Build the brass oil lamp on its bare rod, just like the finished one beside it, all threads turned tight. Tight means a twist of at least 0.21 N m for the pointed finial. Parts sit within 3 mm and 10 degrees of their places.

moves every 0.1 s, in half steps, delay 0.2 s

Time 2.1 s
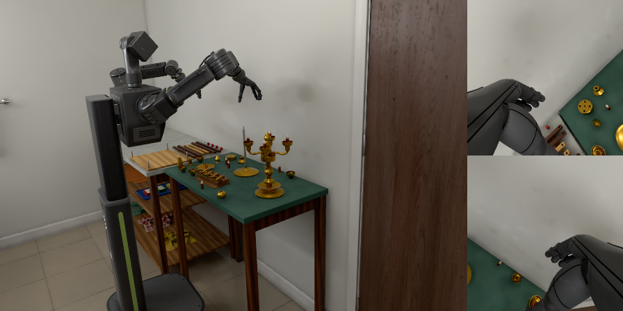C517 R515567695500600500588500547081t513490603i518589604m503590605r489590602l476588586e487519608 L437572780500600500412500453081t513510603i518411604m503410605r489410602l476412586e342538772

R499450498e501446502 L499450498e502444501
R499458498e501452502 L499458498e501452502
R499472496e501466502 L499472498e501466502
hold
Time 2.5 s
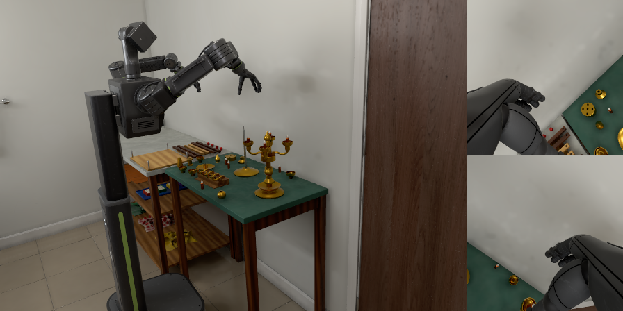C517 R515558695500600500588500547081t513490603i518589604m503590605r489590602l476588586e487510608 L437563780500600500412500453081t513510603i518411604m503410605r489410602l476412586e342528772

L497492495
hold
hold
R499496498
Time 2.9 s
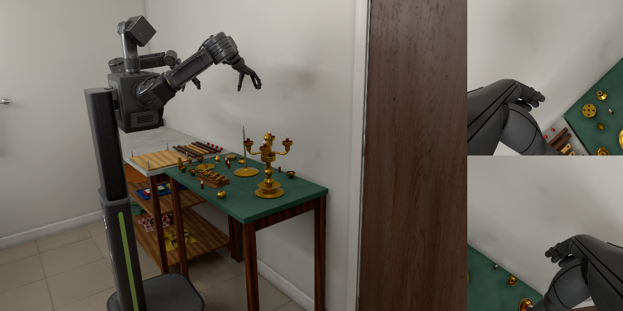C517 R515554695500600500588500547081t513490603i518589604m503590605r489590602l476588586e487506608 L438560780500600500412500453081t513510603i518411604m503410605r489410602l476412586e341525773

hold
L499498498
hold
Li501500500r500511501l500503502
Lm501500500r500539494l501520506
Li502500500m502500500r501551474l505547495
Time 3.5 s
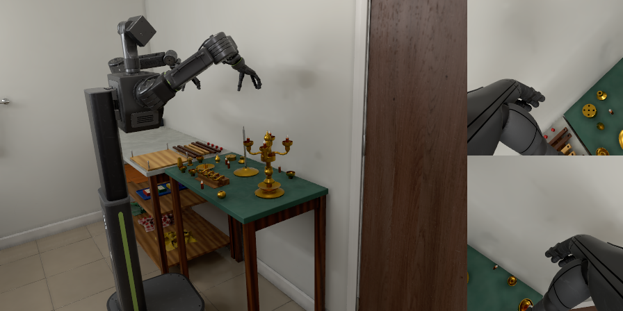C517 R515554695500600500588500547081t513490603i518589604m503590605r489590602l476588586e487506608 L437560780500600500412500453081t513510603i518411604m503410605r489410602l476412586e341525773

Lr502541458l506551471
Lr502519461l504532461
Lr500504478l501509472
Lr501500492
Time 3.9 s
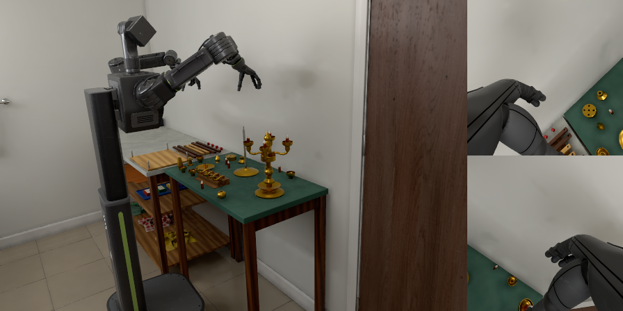C517 R515554695500600500588500547081t513490603i518589604m503590605r489590602l476588586e487506608 L438560780500600500412500453081t513510603i520411604m505411605r491465570l482465572e341525773

Lr500500498
Lr500500499l501500498
Ri501500500r500489501l500497502
Rm501500500r500467495l501480506
Ri502500500m502500500r501449473l505453495 Ll500500498
Rr502457459l506449471
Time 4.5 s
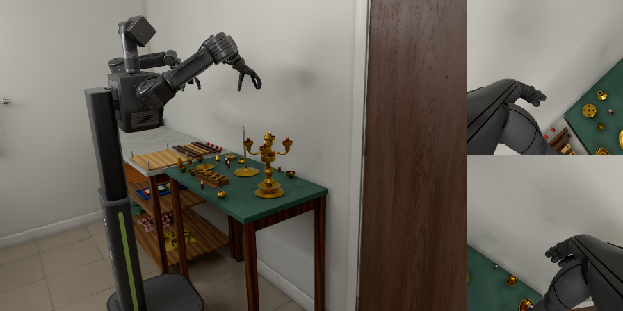C517 R515554695500600500588500547081t513490603i518589604m503590605r489588603l476587586e487506608 L438560780500600500412500453081t513511603i520411604m505411605r491466556l482468552e341525773

Rr502479460l504468461
Rl501491472
Rl500500487
Rr500500498
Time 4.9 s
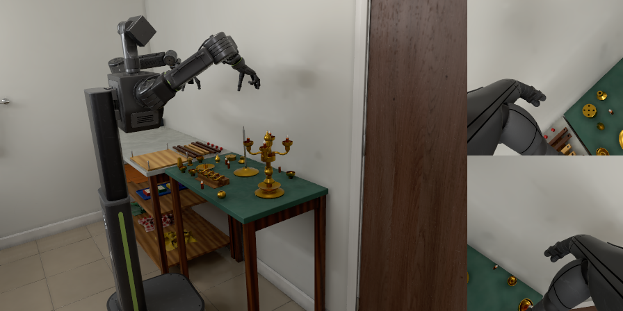C517 R515554695500600500588500547081t513490603i520589604m505590605r491534564l482532564e487506608 L438560780500600500412500453081t513511603i520411604m505411605r491466556l482468550e341525773

Rl500501497 B504499493
B513498477
B523496460
B529494450
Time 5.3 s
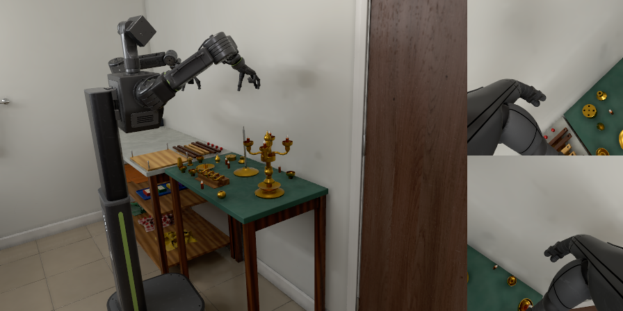C517 R515554695500600500589500547081t513489603i520589604m505590605r492534556l482532551e487506607 L438560780500600500411500454081t513511603i520411604m505411605r491466556l482468550e343525773

B530493450
B524495459
B513497476
hold
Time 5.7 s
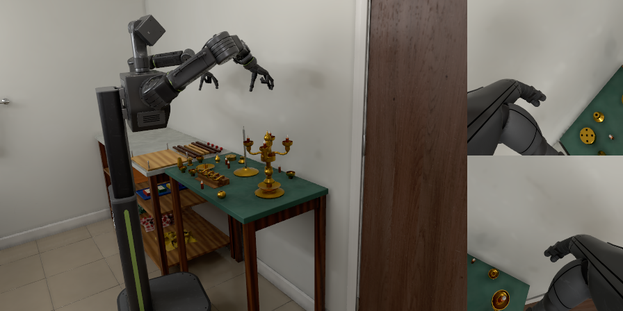C517 R532555679500600500594500534081t513489603i520589604m505590605r492534556l482533550e492506597 L467560774500600500406500466081t513511603i520411604m505411605r491466556l482468550e371524780

hold
hold
hold
hold
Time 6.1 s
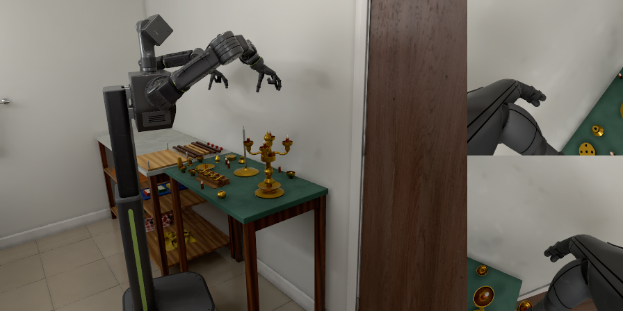C517 R535554673500600500595500530081t513489603i520589604m505590605r492534556l482533550e492505592 L475559770500600500405500470081t513511603i520411604m505411605r491466556l482468550e379526781

hold
hold
hold
hold
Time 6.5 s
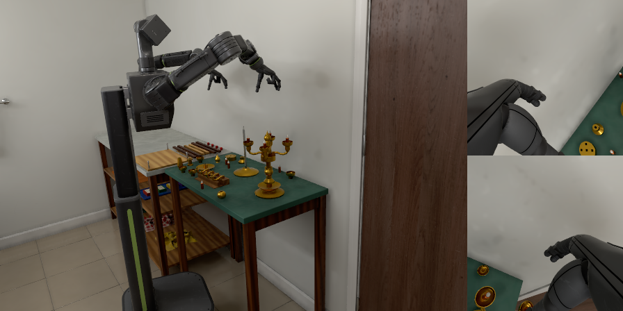C517 R537555674499600500595501530081t513489603i520589604m505590605r492534556l482533550e492506593 L476560771499600500405499470081t513511603i520411604m505411605r491466556l482468550e379524781

hold
hold
hold
L501504496i500501500
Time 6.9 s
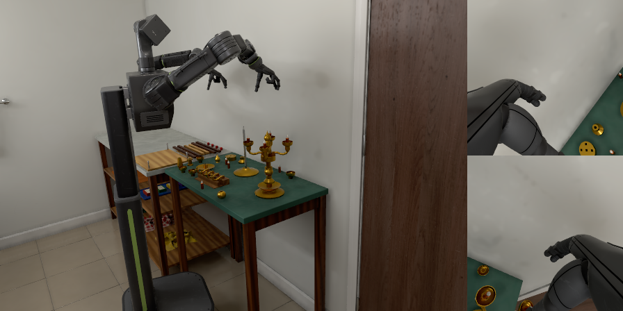C517 R535554674500600500595500530081t513489603i520589604m505590605r492534556l482533550e492506593 L474560771500600500405500470081t513511603i520411604m505411605r491466556l482468550e379525781

L502524499494502498500t500494501i500509501m500506500
L506552502488502497500t500489501i500514501m500512500
L505588505483506495500t500489501i500514501m500512500
Re501502502 L503614505479508494500t500488500i500511500m500512500e504662518
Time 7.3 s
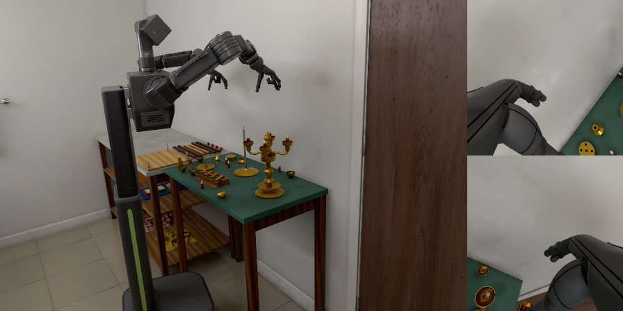C517 R536554674500600500595500530081t513489603i520589604m505590605r492534556l482533550e492506593 L475561771500600499405500470081t513509604i520414605m505412605r491466556l482468550e379525781

L496630501477512494500t500490500i500504500m500510500e499714502
L484636500476512496500t500495500i500503500m500505500e491712479
L471638498478512496500t500498500i500501500m500501500e474674460
L462636494480510499500t500491500i500505500m500503500r500500499l500499499e464634451
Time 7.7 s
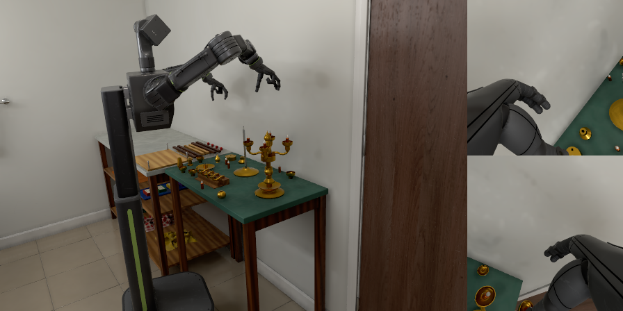C517 R536554674500600500595500530081t513489603i520589604m505590605r492534556l482533550e492506593 L477578772503599488403499474054t513495605i520429606m505427605r491466556l482468550e379548784

L456634492480510499500t500498500i500501500m500502500r501500500e458602449
L454632494480510499500t500493500i500503500m500504500e456586447
L454630496480508497500t500502500i500499500m501500500e458572447
L452630495482508497500m500499500l500500501
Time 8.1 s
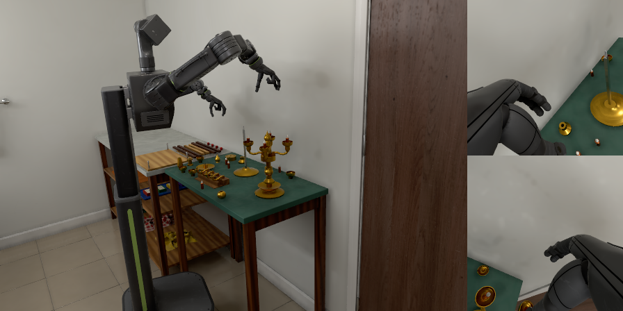C517 R536554674500600500595500530081t513489603i520589604m505590605r492534556l482533550e492506593 L472601771503597475402498481044t513488605i520432606m505431605r492466555l482467550e374574776

L449628496482504497500m500499500r499500500
L447628496482502497500t500502500
L445628495482500497500
L443628497482498497500
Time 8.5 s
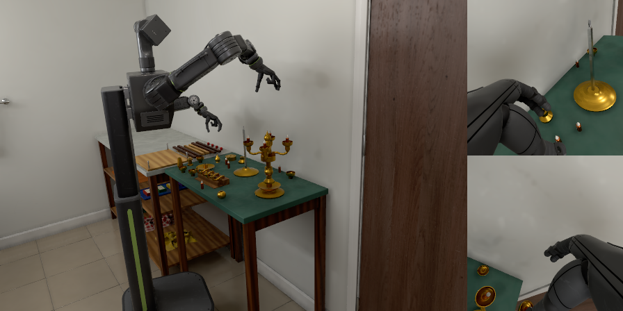C517 R536554674500600500595500530081t513489603i520589604m505590605r492534556l482533550e492506593 L464622771503593464401498486046t513489605i520432606m505431605r492466555l482467550e367586767

L442626499483494495500
L444622499483490495500
L451606499485488496500
L459584499488488497500
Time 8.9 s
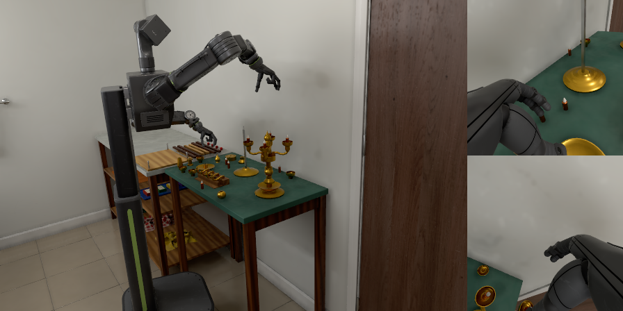C517 R536554674500600500595500530081t513489603i520589604m505590605r492534556l482533550e492506593 L455644770506588454401499485046t513490605i520431606m505431605r491466555l482467550e363594758

L473552499492492498500
hold
hold
hold
